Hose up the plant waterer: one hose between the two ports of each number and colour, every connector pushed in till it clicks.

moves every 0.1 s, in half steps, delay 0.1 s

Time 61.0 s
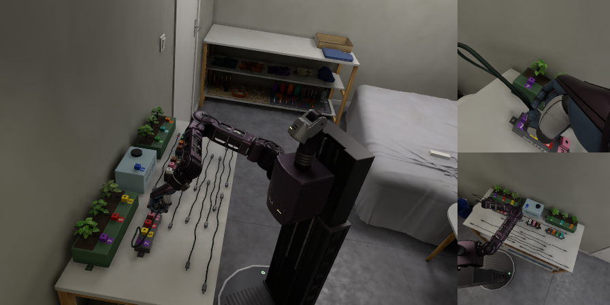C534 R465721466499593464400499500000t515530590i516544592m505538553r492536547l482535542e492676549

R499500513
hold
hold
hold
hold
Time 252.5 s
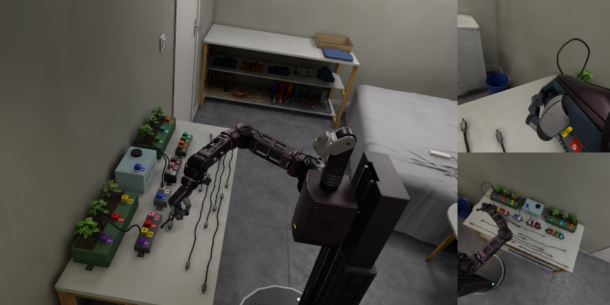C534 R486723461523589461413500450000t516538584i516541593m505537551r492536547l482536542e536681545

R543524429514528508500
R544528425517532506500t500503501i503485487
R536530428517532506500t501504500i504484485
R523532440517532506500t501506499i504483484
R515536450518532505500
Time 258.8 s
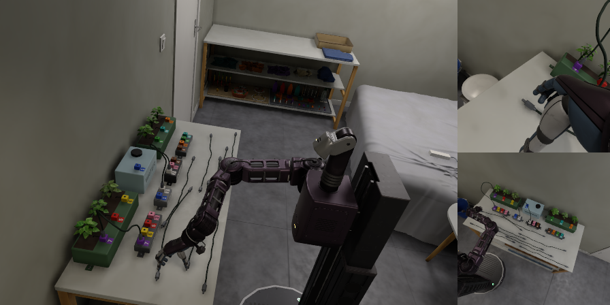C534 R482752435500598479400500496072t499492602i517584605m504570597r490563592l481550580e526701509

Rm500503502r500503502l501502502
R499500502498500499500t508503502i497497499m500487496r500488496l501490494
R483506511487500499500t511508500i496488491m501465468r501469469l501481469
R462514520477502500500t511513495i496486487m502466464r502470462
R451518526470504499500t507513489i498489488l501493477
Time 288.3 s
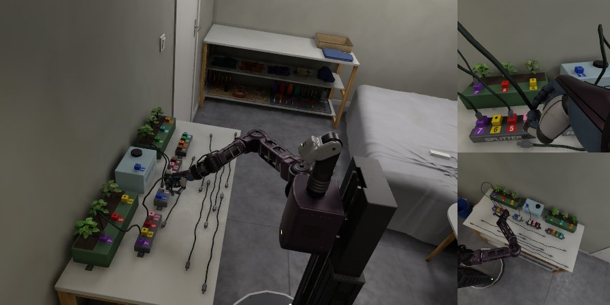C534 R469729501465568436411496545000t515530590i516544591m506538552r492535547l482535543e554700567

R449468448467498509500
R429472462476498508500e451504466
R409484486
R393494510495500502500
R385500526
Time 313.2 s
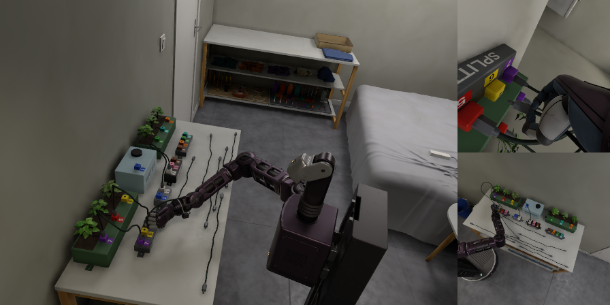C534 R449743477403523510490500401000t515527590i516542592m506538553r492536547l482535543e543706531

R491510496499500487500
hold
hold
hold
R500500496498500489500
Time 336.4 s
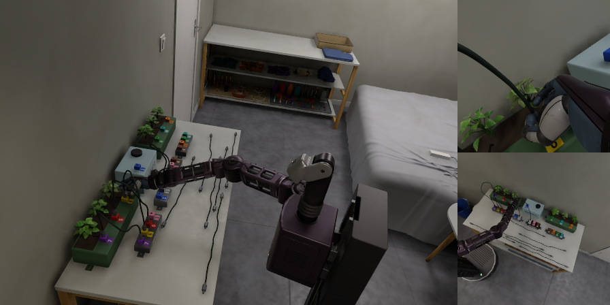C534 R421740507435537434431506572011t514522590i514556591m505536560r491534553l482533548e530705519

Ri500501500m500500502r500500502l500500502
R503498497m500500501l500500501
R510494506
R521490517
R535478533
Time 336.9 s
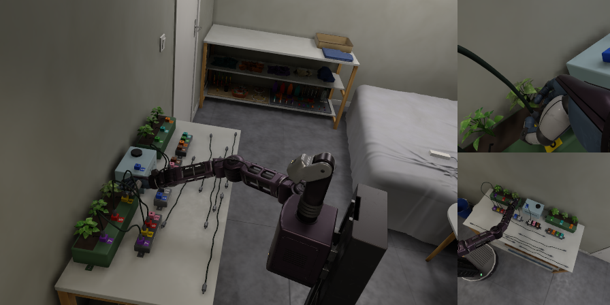C534 R422739508435537434430506572014t514520591i514558591m505536562r491534556l482533550e531705520

R548468538500498500500
R564452529503496497500
R580446509507490494500e574454565
R587452476514482491500e567438554
R587466441520474486500
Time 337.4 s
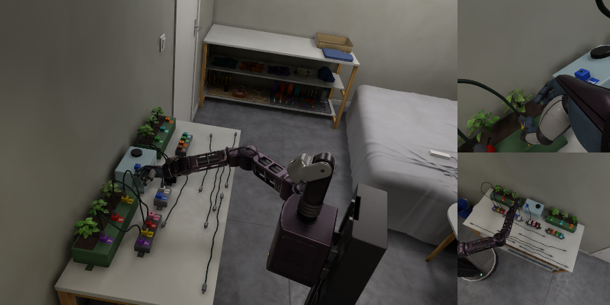C534 R437729515438540432428505569014t514520591i514558591m505536562r491534556l482533550e544699533

R583478423524470483500
R583480418524468483500
R588484422525468484500
R593494431527468487500e537444510
R597514454528468489500e541452510
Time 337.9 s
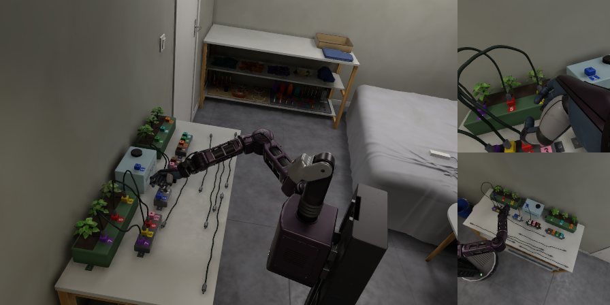C534 R459724497462561431413503550014t514520591i514558591m505536562r491534556l482533550e555683540

R600532481528468489500e550474515
R597550510528470489500e562508524
R590562528529470492500e562526524
R584568537531468493500e562538522
R582568538530470494500
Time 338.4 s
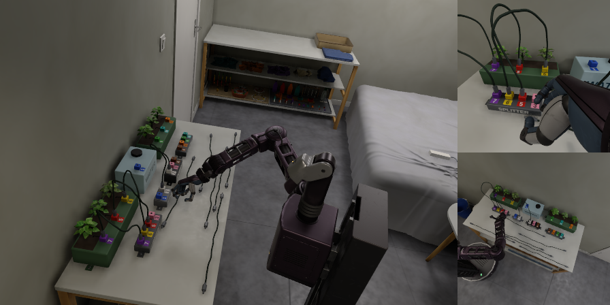C534 R483736498484579441404500526014t514520591i514558591m505536562r491534556l482533550e569681545

R583568534526472495500
R581568529522478498500e562538511
R570562519513486499500e559538508
R558554510
R540540501
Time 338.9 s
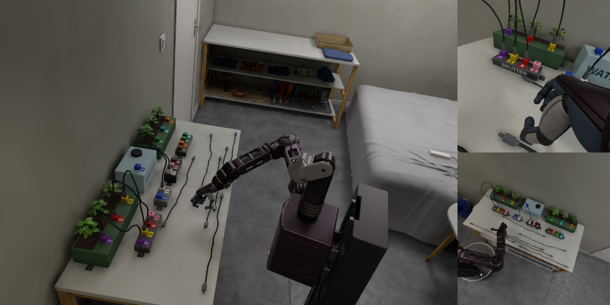C534 R503753507496589454400500508014t514520591i514558591m505536562r491534556l482533550e585690548

R525524497
R514514497
hold
hold
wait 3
R496500499
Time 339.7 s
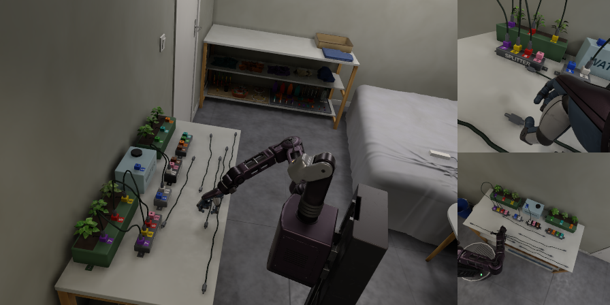C534 R508757507496589454400500508014t514520591i514558591m505536562r491534556l482533550e590693548

hold
hold
hold
R501520492502500501500
R501540487
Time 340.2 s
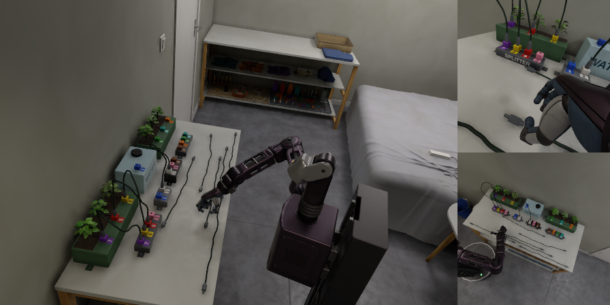C534 R507758507496589454400500508014t514520591i514558591m505536562r491534556l482533550e589693548

R501552485
R502550490
R500540494
R499526497
R501512498
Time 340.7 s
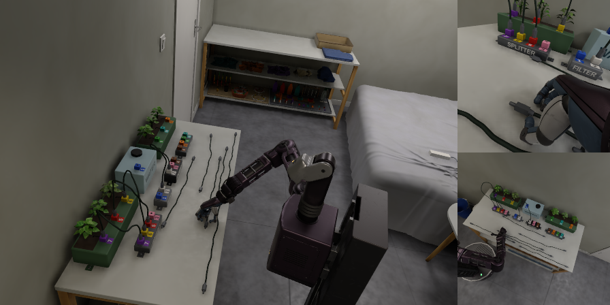C534 R507769505496589455400500508014t514520591i514558591m505536562r491534556l482533550e585697548

hold
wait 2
Rt500504500i500495500
hold
hold
Rt500503500i500495500
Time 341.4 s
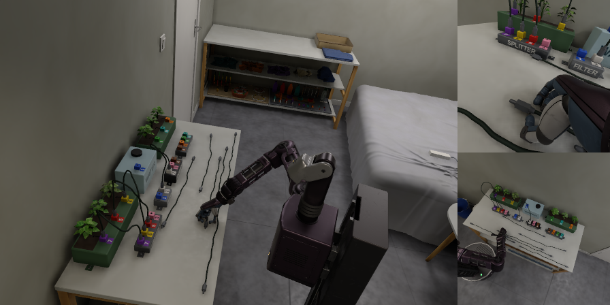C534 R508770505496589455400500508010t514523590i514555591m505536562r491534556l482533550e585698548

Ri501495500
Rt500498500
Rt500496500i501495500
Ri500495500
Ri500495500
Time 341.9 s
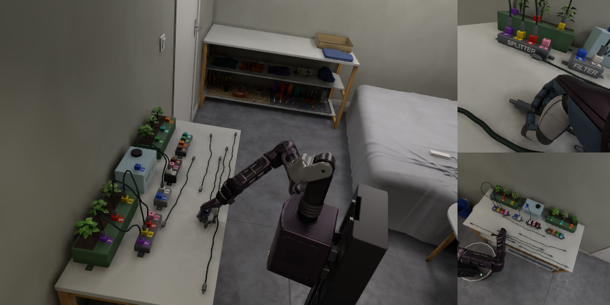C534 R508770505496589455400500508006t515524590i516549592m505536562r491534556l482533550e585698548

Ri500495500
Rt500503499i501497498r500500499
Rt500508498i501494496m500500498r500500497l500500498
Rt501510497i502493495m500500497l501500498
R499500497i501495497
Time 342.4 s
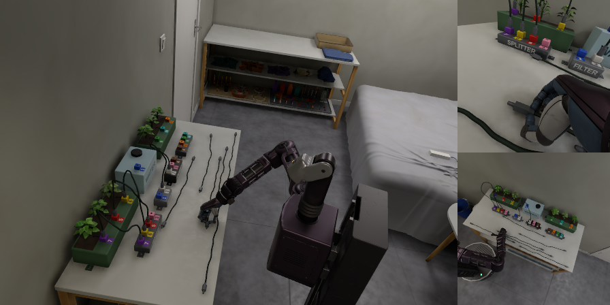C534 R508770505496589455400500508003t515524590i516543590m505536562r491534555l482533550e585698548

R499490497t501507498i501494498m500500497r500500498l501501498
R499472497t500508497i501493497m500500497r500500498
R496460499506500500500t501508497r500500498l500500498
R493462502516496498500t501510496i502491495m500500497r500500498l500500498e497478501
R489464502524492499500r500500498e487472501
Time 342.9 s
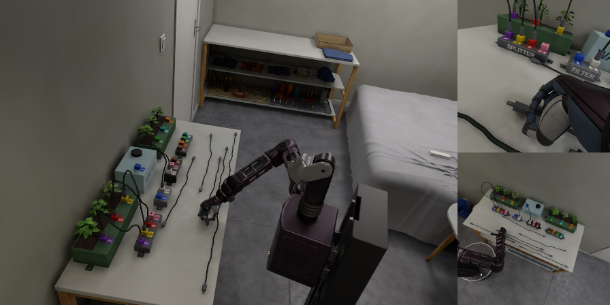C534 R507767505496589455400500508000t514527590i517542591m505536557r491534552l482534547e586696548

R484464502530488499500m500500497r500500498l500500498e481474499
R482466502537486499500
R480466503539486500500m500501498r500501498l500501498
R475468503540486501500
R471472504539486500500
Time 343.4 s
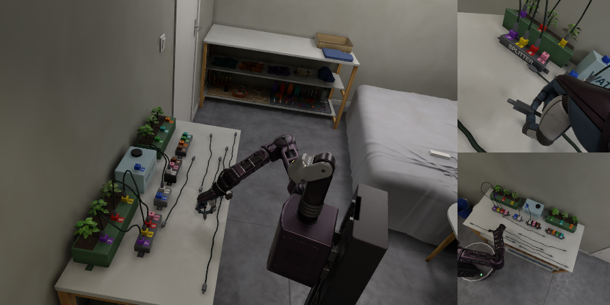C534 R503757507500598482400499498000t515527590i516542591m505537554r492534549l482533544e581691548

R466474504540484503500
R466478506539484504500r500501499l500501500
R466480506538486506500
R466482506540486507500
R464482505540486507500
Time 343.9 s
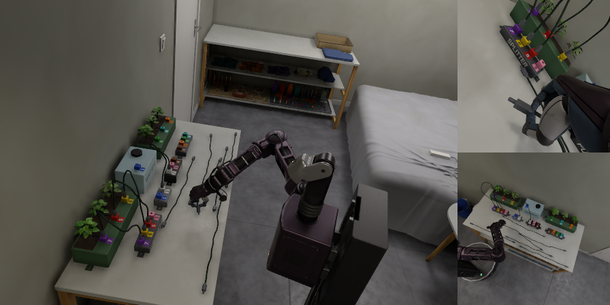C534 R496752509498599512401500486000t515527590i516542591m505537553r492535548l482535543e570686545

R464484505538486508500e457482483
R464484503538486508500
R464484503539486511500
R464484505539486511500
R466486506538486513500
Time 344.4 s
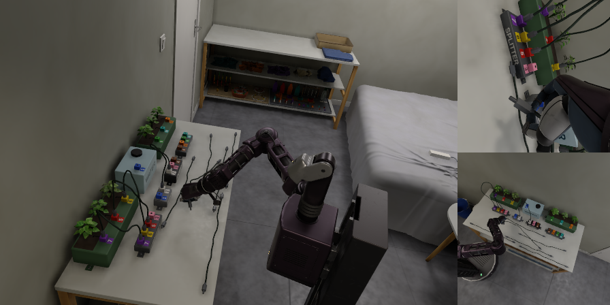C534 R487747512488589544403500474000t515527590i516542591m505537553r492536547l482535543e559682541

R466486506538484513500
R466484506537484514500
R466484506537486514500
R466484506537486516500
R466486504534486517500e477504487
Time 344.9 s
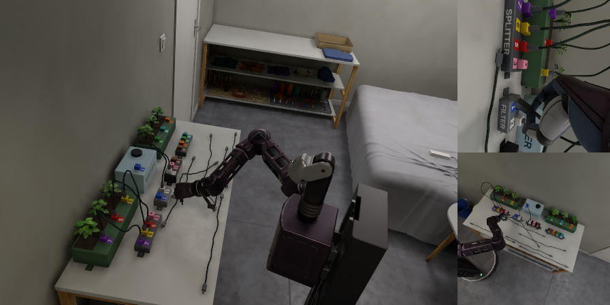C534 R476742515470566569408500461000t515527590i516542591m505537553r492536547l482535543e552682538

R466486506534484517500e484508492
R466486506536484518500e489526496
R465486508535486520500e492534499
R461490513531486519500e496536500
R456496519528488517500e496540500
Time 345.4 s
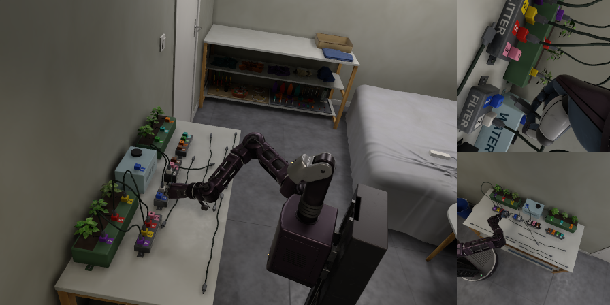C534 R466738518453537580414500449000t515527590i516542591m505537553r492536547l482535543e548687536

R455508528521490512500t501512495i502490493
R458518535t502514494i503488492
R465522534503498503500t502515492i503487490
R477518526t502517491i503485489
R489510513i504485488
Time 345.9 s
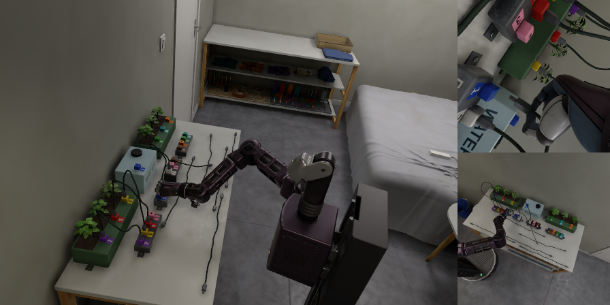C534 R456739525445520581417500444000t515527590i516542591m505537553r492536547l482535543e546695535

Rt502517491
hold
hold
hold
hold
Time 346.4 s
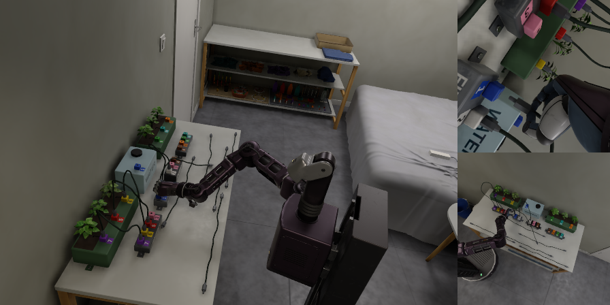C534 R453741527445520581417500444000t515528590i516542591m505537553r492536547l482535543e546696535

R503496497
hold
hold
hold
hold
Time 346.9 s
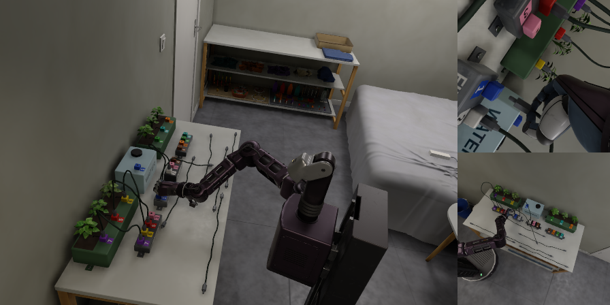C534 R454741527445520581417500444000t515528590i516542591m505537553r492536547l482535543e546696535

R497504503502500505500
R491510507503502510500
R491512507505502510500
R494512504503500508500
hold
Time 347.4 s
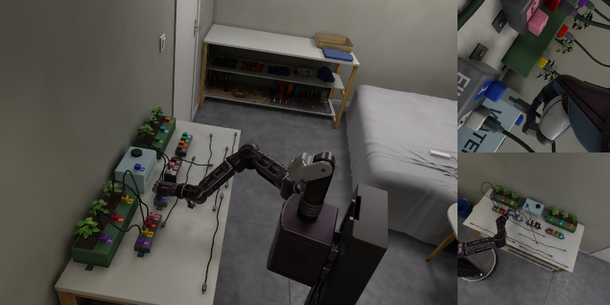C534 R452743529445516582417497444000t515528590i516542591m505537553r492536547l482535543e545699534

hold
R501498498
hold
hold
hold
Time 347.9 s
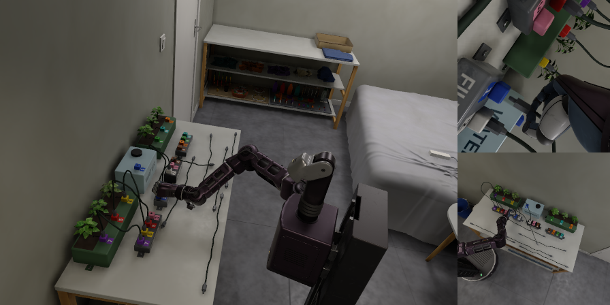C534 R452744529444515581417496444000t515528590i516542591m505537553r492536547l482535543e545700534

hold
hold
hold
R501498498498500499500
R500500500496500499500
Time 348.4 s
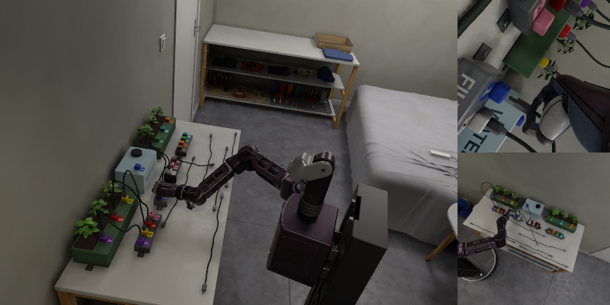C534 R452744529444515581417496444000t515528590i516542591m505537553r492536547l482535543e545700534

R500502500
R501506498
R501510496
R501512498
R501512498
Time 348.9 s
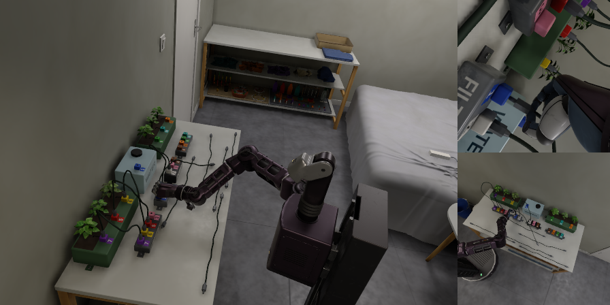C534 R452745529444517581417495444000t515528590i516542591m505537553r492536547l482535543e545701534

R503514499
R503514499
R501512498e498496499
R501510498
hold
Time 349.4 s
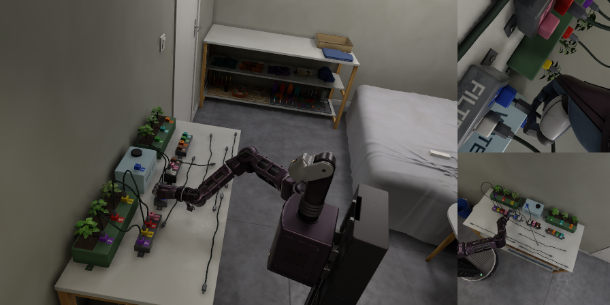C534 R452747529444516581417495444000t514528590i516542591m505537553r492536547l482535543e545702533

hold
hold
hold
R503512499
R503516499
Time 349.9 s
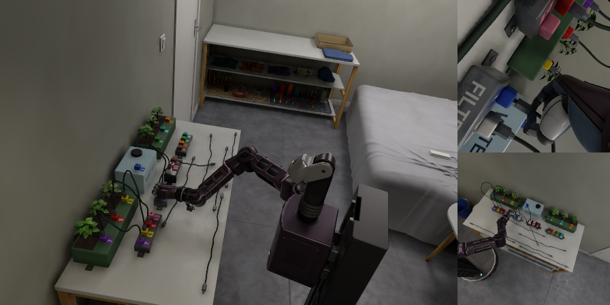C534 R452747529444516581417495444000t514528590i516542591m505537553r492536547l482535543e544701533

R503520499
R502522501
R502524501
R503528499
R503528499
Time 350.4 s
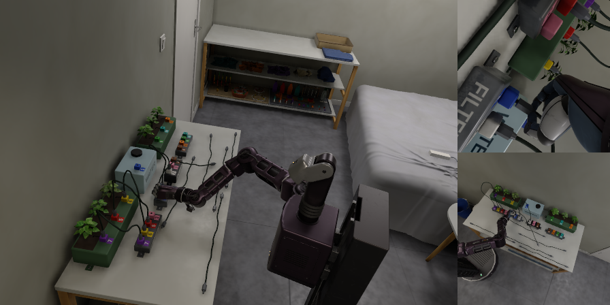C534 R452748530444516581417494444000t513528590i516543591m505537553r492536547l482535543e544702533

R503530499
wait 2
R502522501
R502518501
R503508499
R501500498
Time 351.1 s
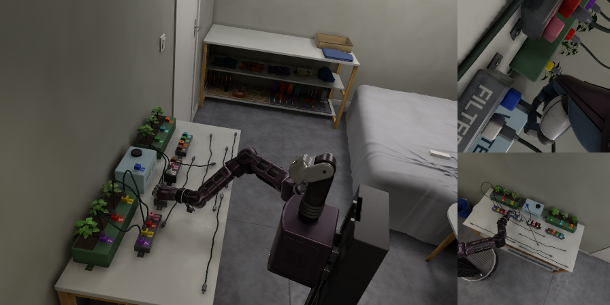C534 R452749529444516581417494444000t513528590i516543591m505537553r492536547l482535543e544703533

R501496498
R501494498
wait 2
Rt503515492i503487490
Rt502507497i501497496m500500502r500499502l500500501
Rt501497500i499511500m500499506r500499506l500499503
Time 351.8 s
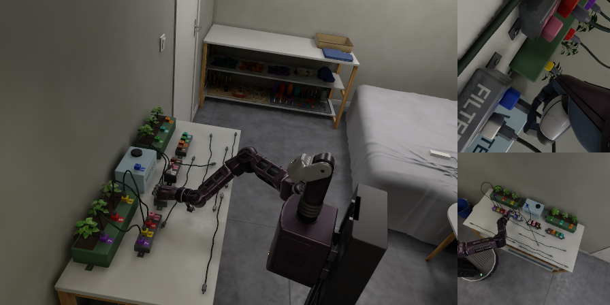C534 R452748529444517581417495444000t514528590i516542591m505537553r492536547l482535543e545702533

Rt500493501i498515500m500499508r500498507l501498504
Rt500491502i498516501m500500507l500499503
Rt500493501i499509501r500500503
Rt500498499i500502500m500500502l500500501
Rt500500499i500499500r500500501l500500502
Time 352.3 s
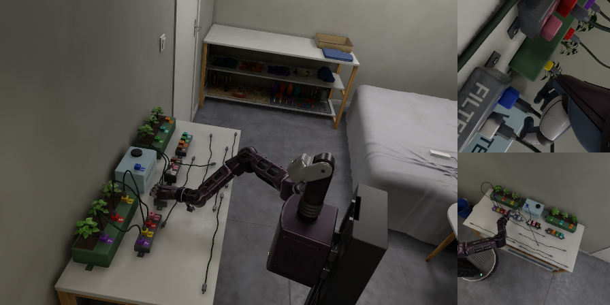C534 R452748529444517581417495444015t514520591i514559592m505537562r492534555l481534547e545702533

R505498491l501499503
R512492481
R520486471499500497500
R526478467493502495500
R533468464487504490500e509464510
R543454461476506484500
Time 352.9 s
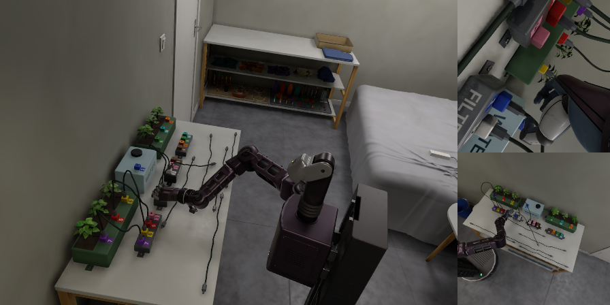C534 R455746525445519581417496444014t514520590i514558591m505536562r492534555l482533550e546700534

R551454479469508480500
R558462512467510479500
R555478545467512479500
R546492569467514481500
R537502581468518483500e562474524
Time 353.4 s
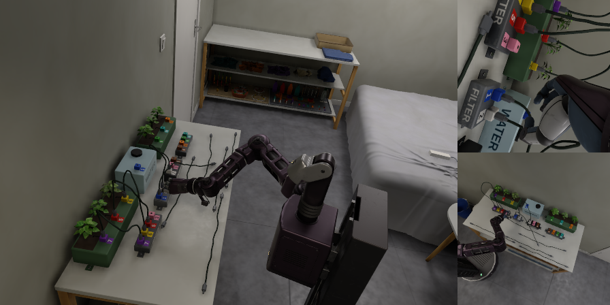C534 R468738524456547576413496452014t514520590i514558591m505536562r492534555l482533550e556689540

R535506587467520485500
R535506587469524486500
R537506587470526488500
R535508587472528489500
R535508587473530492500
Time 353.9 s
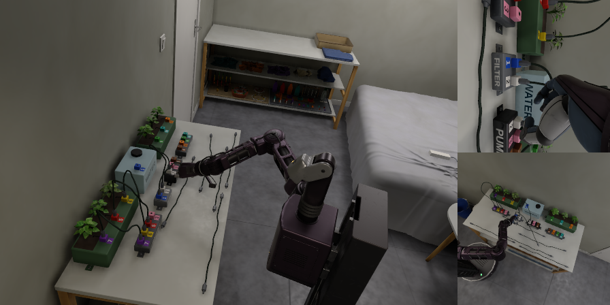C534 R478740546477572566405497469014t514520590i514558591m505536562r492534555l482533550e570685545

R535508587475532492500
R535506582478534496500e518494503
R534506579479534498500
R532506579481536499500
R532508577483536500500
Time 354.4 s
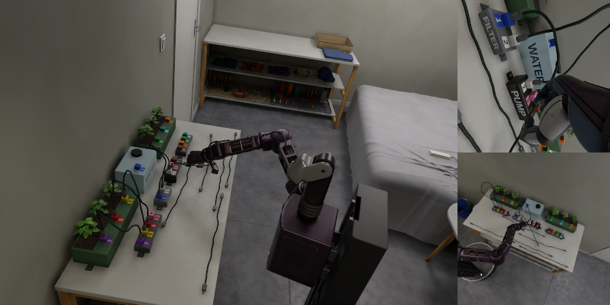C534 R487742565495585553400498494014t514520590i514558591m505536562r492534555l482533550e576684546

R531506574485538501500
R532506572487538501500
R531506570489538502500
R532510568490540503500
R530512565492540503500
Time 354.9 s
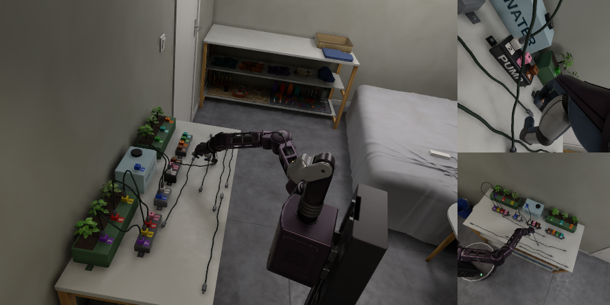C534 R496745586511592538405499530014t514520590i514558591m505536562r492534555l482533550e576686547

R528518560493540502500
R528526554495540502500
R526530544497538503500
R522528532499530502500
R515522521499522502500
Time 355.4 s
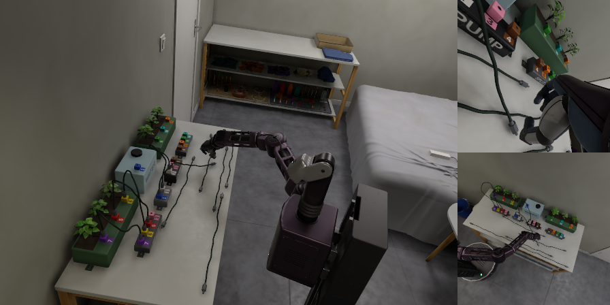C534 R504751601520595526421500561014t514520590i514558591m505536562r492534555l482533550e571690546

R512516513500516500500
R506508507500510500500
R504504501
hold
hold
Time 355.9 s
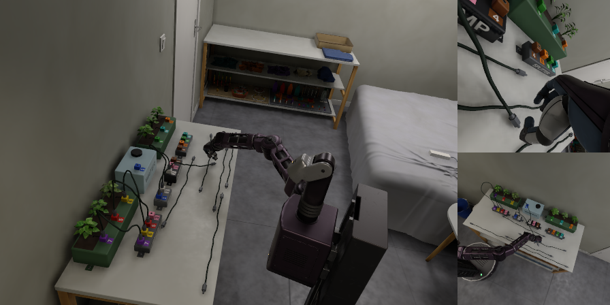C534 R506755605522595522429500571014t514520590i514558591m505536562r492534555l482533550e568692545

hold
R503518499503500499500
R506538500503500497500
R506552502
R504550501503500499500
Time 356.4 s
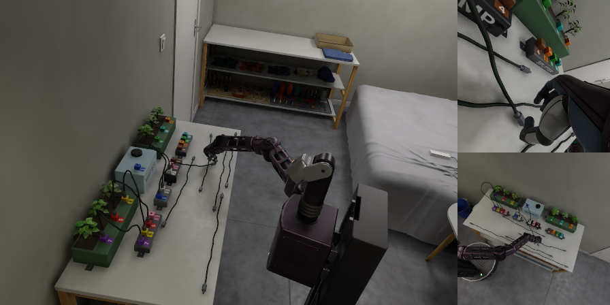C534 R507760605524594524429500571014t514520590i514558591m505536562r492534555l482533550e567694545

R503538499
R501524496
R501510496
hold
hold
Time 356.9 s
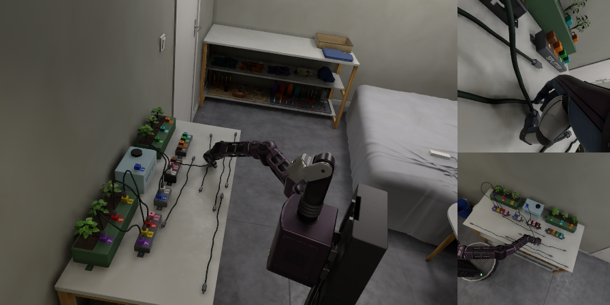C534 R507768606524594524429500571014t514520590i514558591m505536562r492534555l482533550e565699544

Rt500505500i500495500
hold
R501498498
Ri500495500
Rt500501500i500495500
Rt500502500
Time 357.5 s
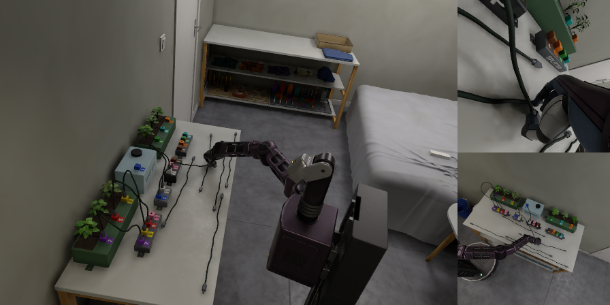C534 R507768606524594524429500571006t514525591i515552592m505536562r492534555l482533550e565699544

Rt500503500i500495500
Rt500503500i500495500
Rt500503500i500495500
Rt500504500i501495500
Rt501502498i501497498
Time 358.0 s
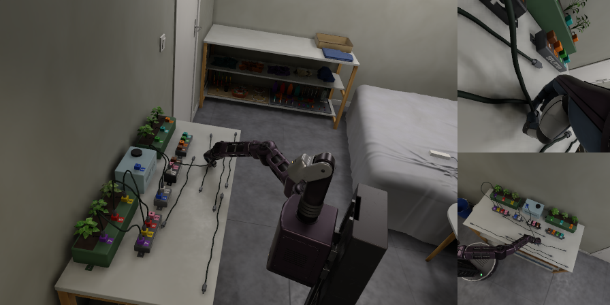C534 R507768606524594524429500571001t514528591i515546592m505536562r492534555l482533550e565699544

Rt501508496i502492495m500500498r500500498l500500498
Rt502513492i503487491m500500497
Rt501514493r500500497
R501496496m500500497l501500498
R500482496m500500497r500500498
